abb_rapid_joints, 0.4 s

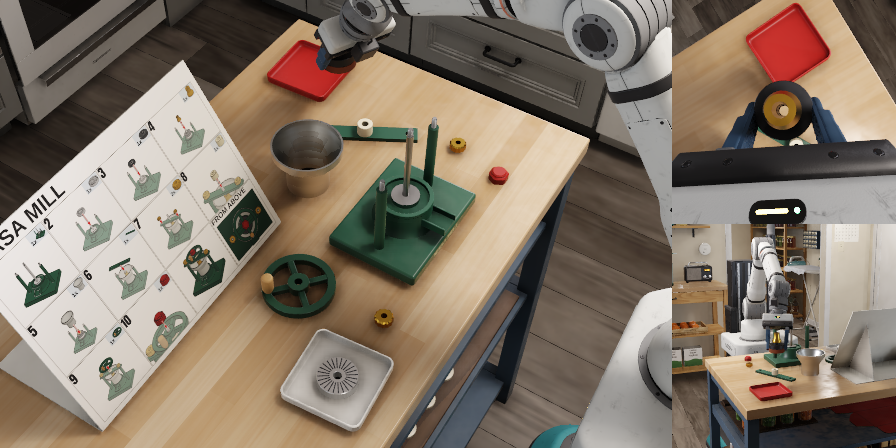R joints 11 34 83 -14 36 -153, 746 -172 135, 43 -23 -87, -48 -88 0, 53. Torso joints 442. Base. Camera 142 834 1116, 33 -55 -77, -86 -52 0
MoveAbsJ [11.5,33.7,83.2,-14.3,35.6,-153.3], vmax, fine, tool0;
g_MoveTo 53.5;
Set_torso [441.5];
Set_base [0.0,0.0,0.0];

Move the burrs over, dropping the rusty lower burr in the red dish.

MoveAbsJ [14.2,48.9,64.4,-13.0,38.3,-155.0], vmax, fine, tool0;
g_MoveTo 41.2;
Set_base [0.1,0.0,0.0];
